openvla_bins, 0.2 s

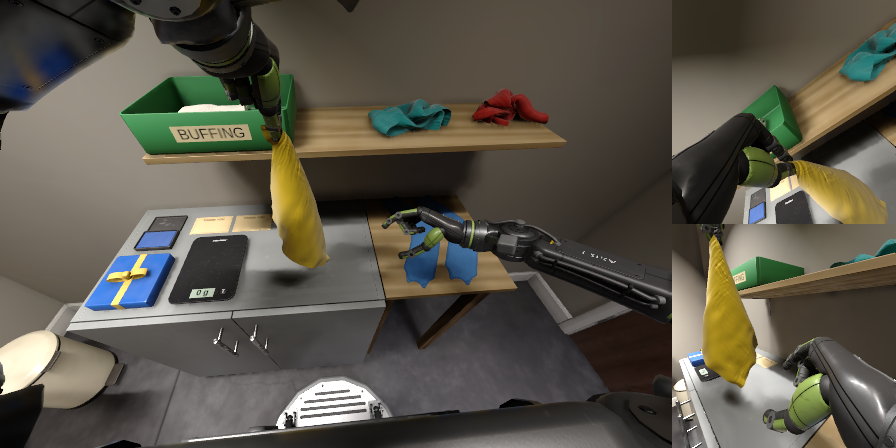R 137 35 514, -79 48 38, -45 -88 16, 40, tips 15 9 124, 15 85 125, 6 43 74, -10 40 66, -21 39 60. L -87 -137 318, -2 49 87, 9 87 -49, 0, tips 15 -39 125, 17 -52 126, 6 -45 63, -10 -43 56, -22 -42 51. Base. Camera 1380, 0 -67 -74

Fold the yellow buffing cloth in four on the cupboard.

118 124 125 106 129 144 103 128 127 128 128 129 128 128 128 128 128 128 128 128 128 128 128 128 128 128 128 128 0 128 128 128 128 128 128 128 128 128 128 128 128 128 128 128 128 128 128
